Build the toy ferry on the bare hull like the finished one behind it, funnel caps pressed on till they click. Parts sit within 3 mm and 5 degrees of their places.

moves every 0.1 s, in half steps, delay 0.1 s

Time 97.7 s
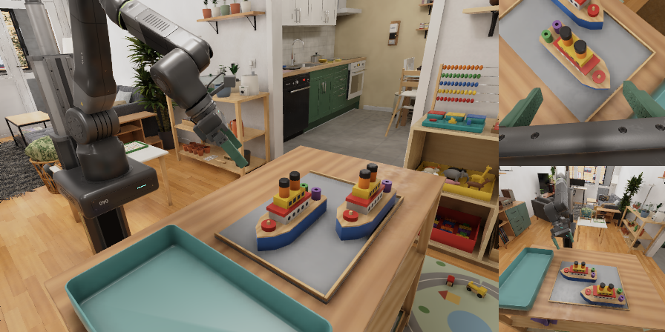C524 R491564406554584508514500401110e405455449

hold
hold
hold
hold
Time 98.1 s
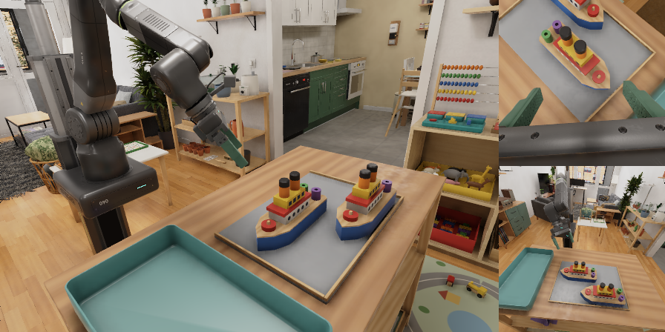C524 R491564406554584508514500401110e405455449

hold
hold
hold
hold
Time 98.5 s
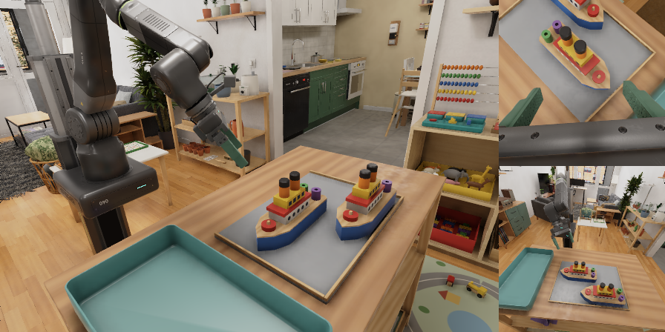C524 R491564406554584508514500401110e405455449

done
